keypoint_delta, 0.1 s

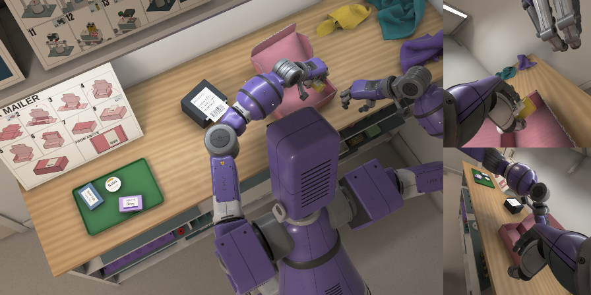R 427 1197 603, 0 100 0, -93 0 37, 31, tips 15 24 124, 23 70 125, 6 70 125, -10 40 67. L 328 1269 734, 17 98 12, -80 20 -57, 31, tips 14 -23 125, 24 -70 125, 6 -68 124, -10 -44 55. Base. Camera 1367, 1 93 36, 100 -1 0

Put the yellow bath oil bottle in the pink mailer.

R500500500504500499496500502t500500500m500500500r500500500 L498528502513497508489503491t502481496i499510498m500508497r500500500 B500500500
